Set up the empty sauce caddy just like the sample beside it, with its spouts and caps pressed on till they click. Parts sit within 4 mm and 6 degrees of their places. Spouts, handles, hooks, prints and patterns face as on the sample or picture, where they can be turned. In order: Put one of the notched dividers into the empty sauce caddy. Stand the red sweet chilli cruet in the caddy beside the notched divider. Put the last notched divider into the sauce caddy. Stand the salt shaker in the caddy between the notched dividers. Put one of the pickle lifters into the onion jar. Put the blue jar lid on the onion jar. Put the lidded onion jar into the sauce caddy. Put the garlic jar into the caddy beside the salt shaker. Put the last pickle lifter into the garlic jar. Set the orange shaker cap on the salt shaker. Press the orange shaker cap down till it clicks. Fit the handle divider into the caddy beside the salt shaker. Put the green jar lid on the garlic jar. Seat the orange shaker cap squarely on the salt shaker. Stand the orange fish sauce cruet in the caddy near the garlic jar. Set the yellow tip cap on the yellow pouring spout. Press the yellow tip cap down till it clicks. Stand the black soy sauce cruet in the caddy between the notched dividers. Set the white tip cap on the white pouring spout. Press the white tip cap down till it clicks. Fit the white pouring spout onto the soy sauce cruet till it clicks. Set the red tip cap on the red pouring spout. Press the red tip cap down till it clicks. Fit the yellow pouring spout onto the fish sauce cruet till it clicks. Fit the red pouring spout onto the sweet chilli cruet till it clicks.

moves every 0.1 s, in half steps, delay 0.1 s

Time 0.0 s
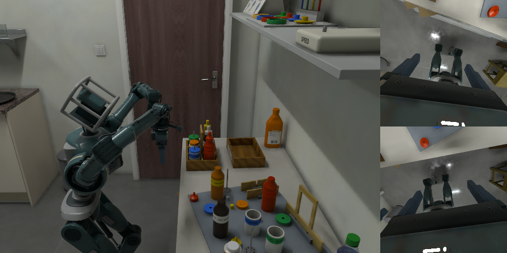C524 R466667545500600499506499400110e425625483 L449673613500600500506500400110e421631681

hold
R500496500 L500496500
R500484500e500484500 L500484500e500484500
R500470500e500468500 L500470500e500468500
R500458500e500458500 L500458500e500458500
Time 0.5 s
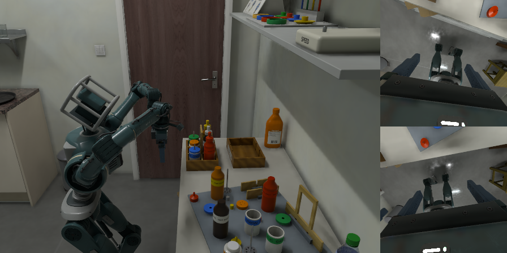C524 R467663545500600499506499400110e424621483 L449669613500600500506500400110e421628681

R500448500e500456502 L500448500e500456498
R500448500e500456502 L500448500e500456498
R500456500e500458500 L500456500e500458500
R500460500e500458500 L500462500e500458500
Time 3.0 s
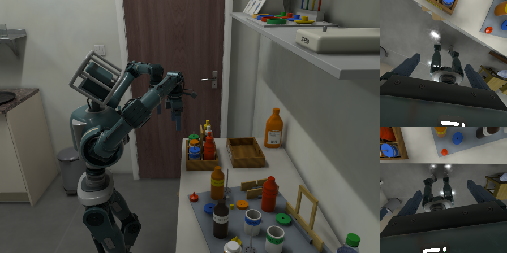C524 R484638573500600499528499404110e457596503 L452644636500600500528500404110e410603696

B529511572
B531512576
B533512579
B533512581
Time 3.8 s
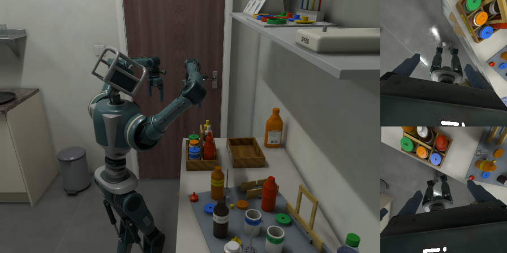C524 R498638643500600499569499427110e506596568 L441644684500600500569500427110e376603719

B531512576
B529511571
B527510566
B525509561
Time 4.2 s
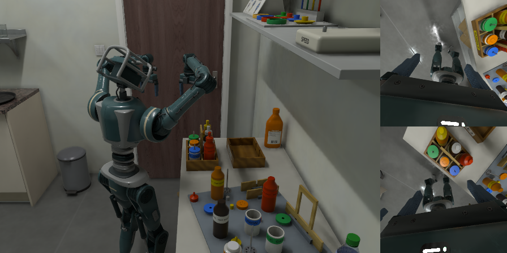C524 R495638672501600499581499442110e515596596 L431644702500600500581500442110e362603723

B522508554
B519506547
B516505539
B512504530
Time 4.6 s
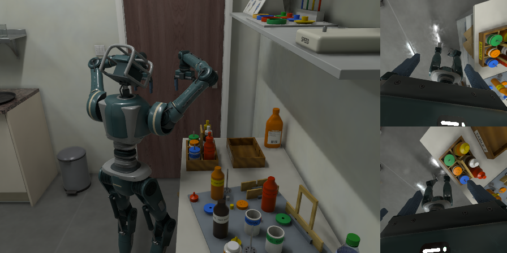C524 R486638697501600499590499457110e520596630 L418644715500600500590500456110e345603724

B509503521
B505501512
hold
hold
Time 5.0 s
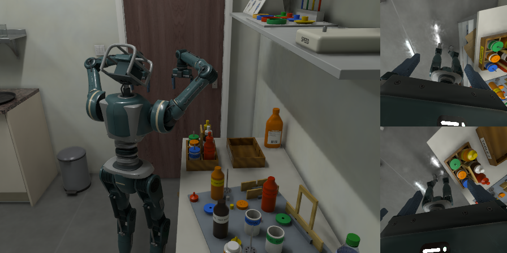C524 R484638703501600499592499461110e520596637 L415644718500600500592500460110e342603724

hold
hold
hold
hold
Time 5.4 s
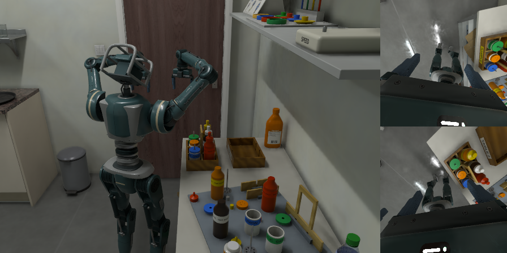C524 R484638702501600500592499460110e520596637 L415644718500600500592500460110e342603724

hold
E499500
E486501
E459504
E429507
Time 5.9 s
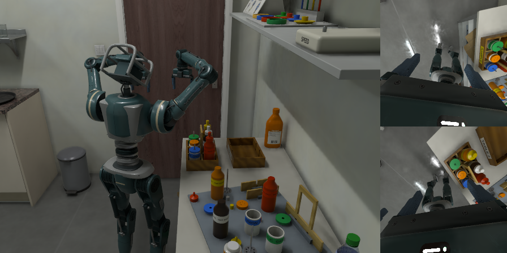C524 R484638702501600500592499460110e520596637 L415644718500600500592500460110e342603724

E411509
E415508
E440506
hold
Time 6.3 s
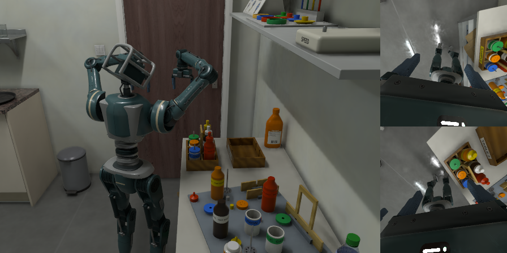C524 R484638702501600500592499460110e520596637 L415644718500600500592500460110e342603724

hold
hold
hold
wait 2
R504514498
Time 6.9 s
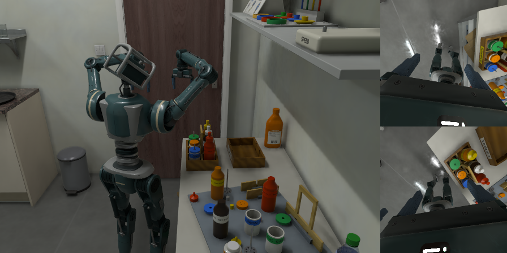C524 R484638702501600500592499460110e520596637 L415644718500600500592500460110e342603724

R511532495
R535550485500504500500
R560558471500508500500
R580554459500512500500e547546440
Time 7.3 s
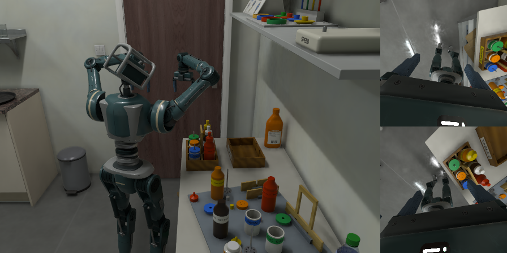C524 R487644701501600500591499459110e524599635 L415644718500600500592500460110e342603724

R589548450500516500460e544548431
R591542447500518500460e540556426
R591538444500520500460e536562428
R589538440500520500460e534576431
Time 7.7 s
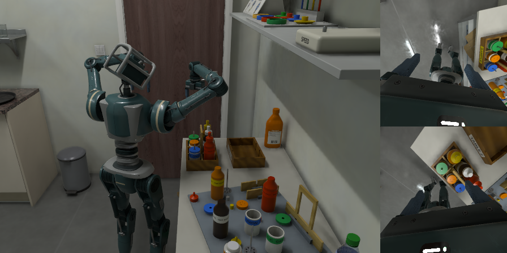C524 R508656689500600500585500448091e536614617 L415644718500600500592500460110e342603724

R588538437500520500460e529584432
R586538434498520499460
R585536432498520499460
R582536428498520499468
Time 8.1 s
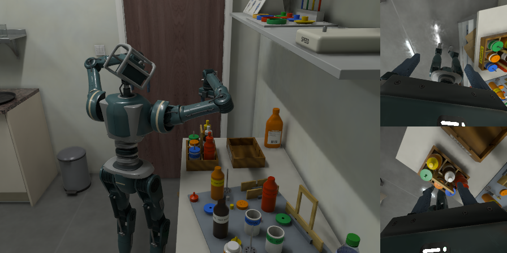C524 R527664676500600500577500436055e540633602 L415644718500600500592500460110e342603724

R577534429498520499500
R558526443500516500500
R542518458500510500500
R532512469498508499500
